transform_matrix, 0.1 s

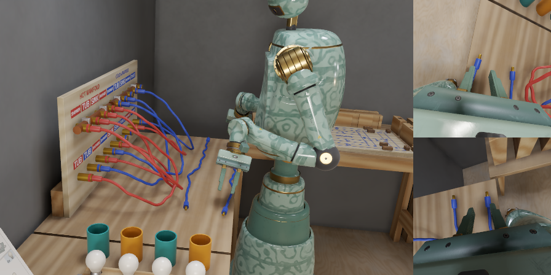R 232 -264 875, 21 -49 -84, -98 -9 -20, 35. L 232 372 875, 15 51 -85, 99 -1 17, 32. Base. Camera 215 1594 1460, 7 -95 -32, -99 -10 6
right matrix: -0.025 -0.977 0.213 0.232 -0.865 -0.086 -0.494 -0.264 0.501 -0.197 -0.843 0.875; gripper: 0.035
left matrix: -0.077 0.985 0.153 0.232 0.863 -0.011 0.506 0.372 0.500 0.172 -0.849 0.875; gripper: 0.032
base: 0.000 0.000 0.000

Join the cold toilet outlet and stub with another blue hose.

right matrix: 0.023 -0.991 0.131 0.231 -0.865 -0.086 -0.495 -0.269 0.502 -0.101 -0.859 0.858
left matrix: 0.006 0.995 0.101 0.231 0.860 -0.057 0.506 0.379 0.510 0.084 -0.856 0.858
